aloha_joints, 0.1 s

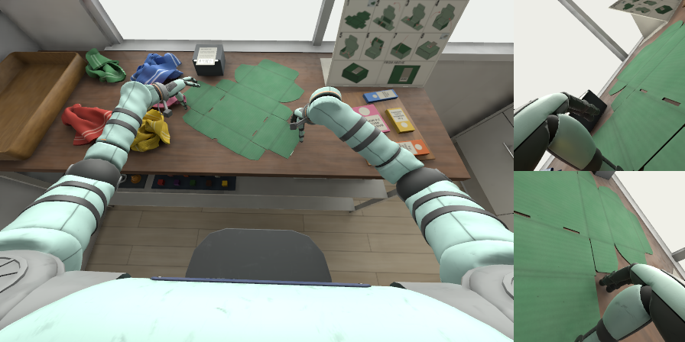R joints 49 36 -40 96 60 -92 65, 555 -134 777, -11 -4 -99, 97 21 -12, 81, tips 13 -10 103, 18 89 104, 1 91 105. L joints 48 36 -13 53 101 -46 -46, 700 281 793, 38 -26 -89, -74 50 -46, 81, tips 12 14 102, 18 -89 104, 3 -90 105. Torso joints 198. Base. Head 2 55. Camera 150 1 1295, 41 2 -91, 3 -100 -1
[0.841, 0.626, -0.235, 0.918, 1.771, -0.803, -0.795, 1.00, 0.012, 0.014, 0.102, 0.018, -0.089, 0.104, 0.003, -0.090, 0.105, 0.853, 0.621, -0.690, 1.670, 1.049, -1.608, 1.142, 1.00, 0.013, -0.010, 0.103, 0.018, 0.089, 0.104, 0.001, 0.091, 0.105, 0.198, 0.000, 0.000, 0.000, 0.028, 0.967]

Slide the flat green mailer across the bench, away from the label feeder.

[0.826, 0.603, -0.250, 0.959, 1.732, -0.757, -0.775, 0.97, 0.013, 0.010, 0.103, 0.018, -0.089, 0.104, 0.003, -0.090, 0.105, 0.860, 0.616, -0.692, 1.658, 1.071, -1.618, 1.137, 1.00, 0.013, -0.010, 0.103, 0.018, 0.089, 0.104, 0.004, 0.088, 0.107, 0.197, 0.000, 0.000, 0.000, 0.028, 0.967]
